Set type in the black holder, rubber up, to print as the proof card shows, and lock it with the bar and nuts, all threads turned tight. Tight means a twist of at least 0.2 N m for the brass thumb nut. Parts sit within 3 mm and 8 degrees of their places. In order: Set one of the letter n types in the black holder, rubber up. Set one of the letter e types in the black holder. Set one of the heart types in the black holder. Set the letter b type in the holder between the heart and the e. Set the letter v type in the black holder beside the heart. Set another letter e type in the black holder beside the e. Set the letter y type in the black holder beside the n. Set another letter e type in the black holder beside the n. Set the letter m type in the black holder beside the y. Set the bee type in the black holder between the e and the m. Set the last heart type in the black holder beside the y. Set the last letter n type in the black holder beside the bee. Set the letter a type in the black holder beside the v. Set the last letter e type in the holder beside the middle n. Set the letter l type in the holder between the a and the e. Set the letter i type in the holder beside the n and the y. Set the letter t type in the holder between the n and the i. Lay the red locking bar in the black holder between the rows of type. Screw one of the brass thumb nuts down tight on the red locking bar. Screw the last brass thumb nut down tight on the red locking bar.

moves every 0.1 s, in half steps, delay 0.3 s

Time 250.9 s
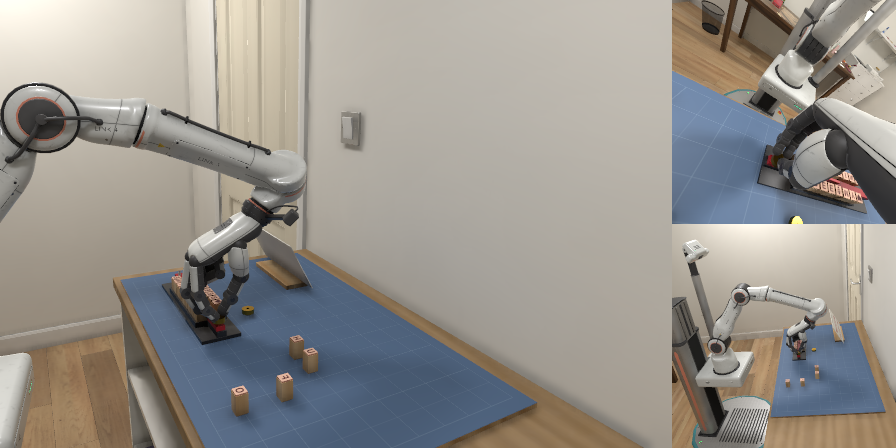C514 R444601477500600500406500465003t516557673i533579676m509584677r486560582l469558574e386510447

R498482499t500499500l500500502
Rt499503499
Rr500499502
Rt499502500
hold
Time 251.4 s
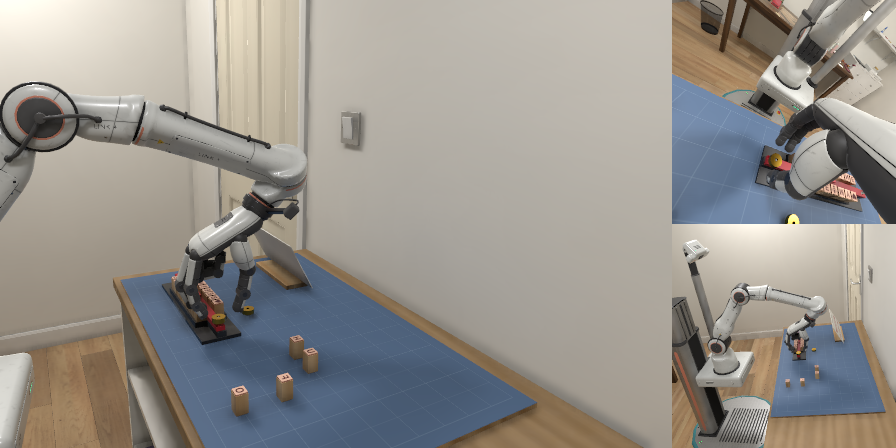C514 R444599477500600500406500466046t522531677i534599678m509598678r486558592l470555583e386509447

R499498498500488500500
R500498500500470500500
R498498501499448498500
R498498499499432498500
R498498501500424500500
R500500500500426500500
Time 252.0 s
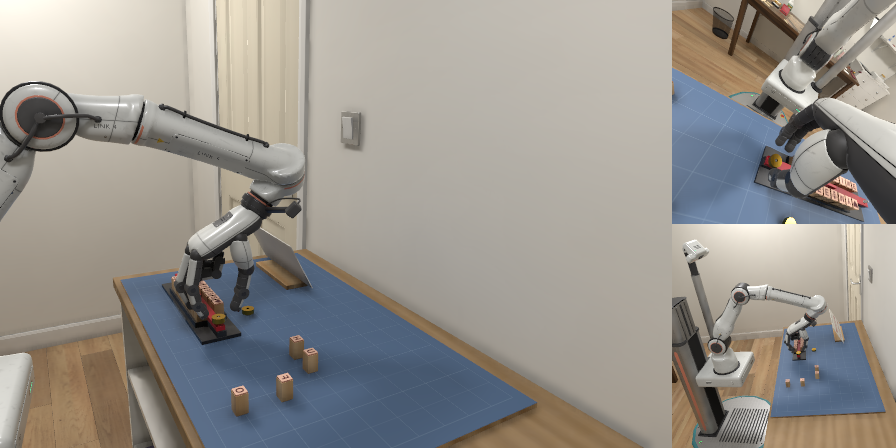C514 R444599477499600500410500456042t521535677i534598678m509598678r486557593l470555584e385509448

R498500501500444500500
R498498499498464499500
R499498498498482499500
hold
hold
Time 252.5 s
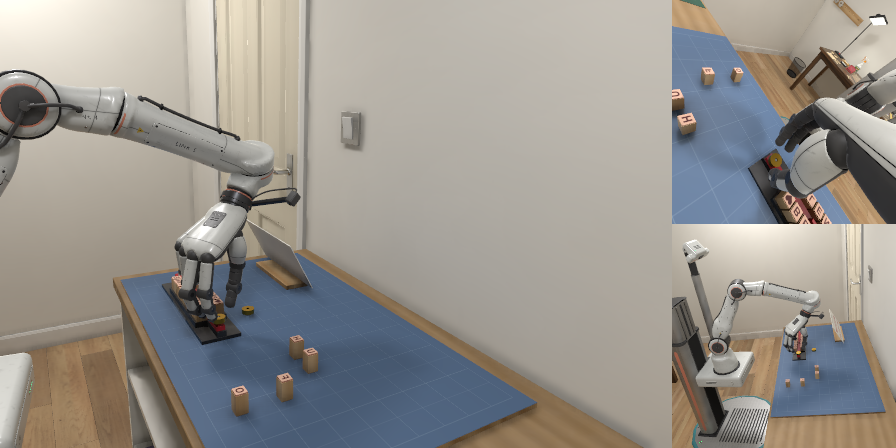C514 R444599478500600501454501411042t521535677i534598678m509598678r486557593l470555584e376505449

R499512498t500503500i500496500m500497500
R499524498t500509500i500491500m500492500
R499522496t500512500i500487500m500488500
R497510497t500512500i500487500m500488500
R498502499t500510500i500493500m500490500
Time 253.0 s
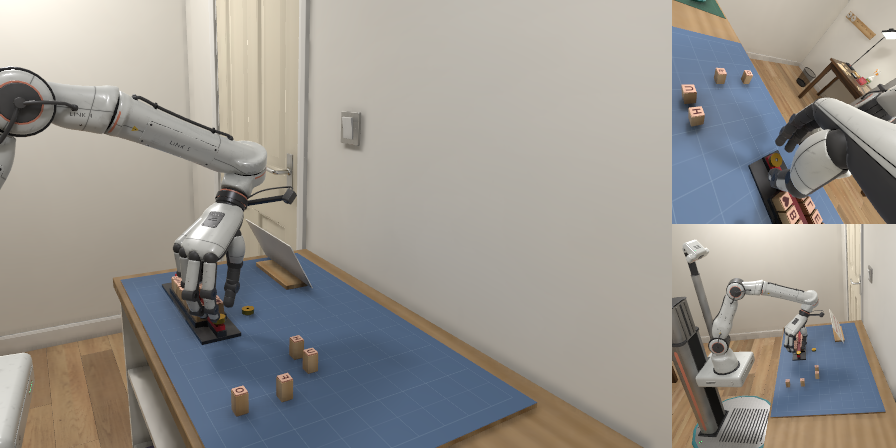C514 R444600478500600500461500408041t521535677i534598678m509598678r486557593l470555584e375505450

R498500499502502499500t500500499i500498499m500499499
R499500498500514500500t501514495i498492497m500494496r500500498l501501498
R499502498500530500500t503528489i497486494m499487493r500500496l501501496
R499500498500554500500t505539484i497482493m499482492r500500496
R499500498502572499500t506538484i497482493m499481491r500500496l501501496
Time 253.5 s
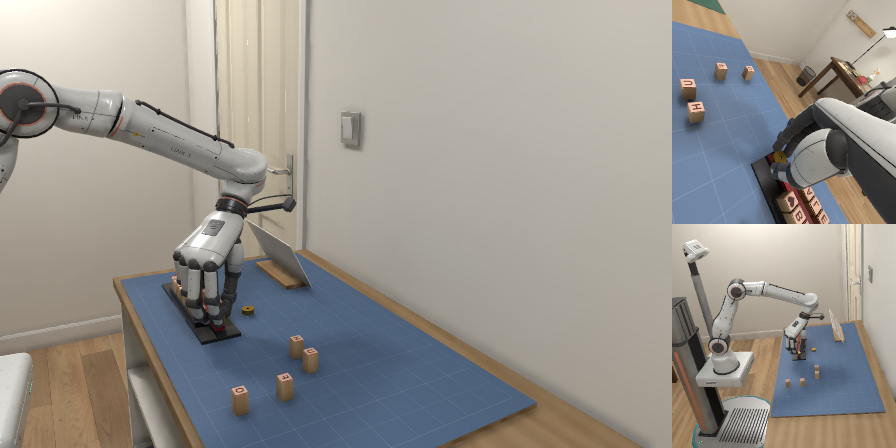C514 R444603478500600500460500408019t521546678i534585679m509586679r486557593l470555584e375505450

R497502497502580501500t508539484i496482493m499480491r500500496l501501496
R497500497502578501500t511537485r500500496
R496500499502562501500i496484494m498479490r499501496l500501497
R494500502502540501500t517537485m498477489r499501496l500501497
R495500503501520502500
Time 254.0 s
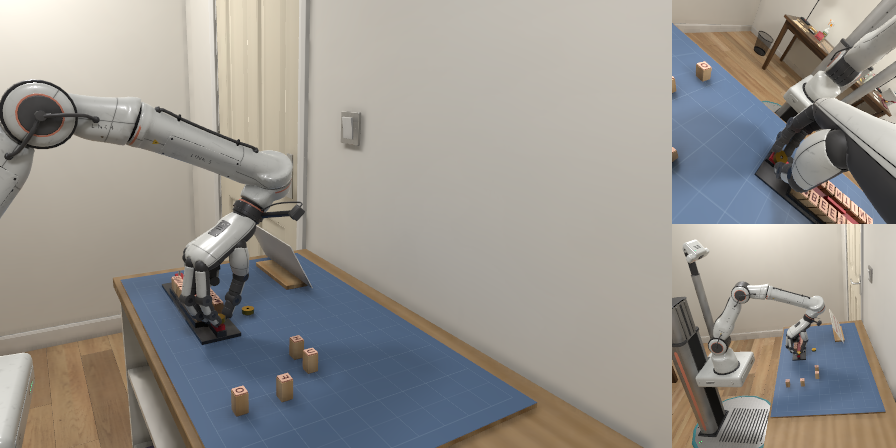C514 R445603477501600500419500441014t515549675i535581677m509587678r486557588l470557579e384509449

R495500503500508500500t520537485i496487495r500501496l500501497
hold
Rt521537485m498476489r500502498l500501498
Rt517528490i497490496m499482492
Rt506510498i499496499m500494498r500500501l500500501
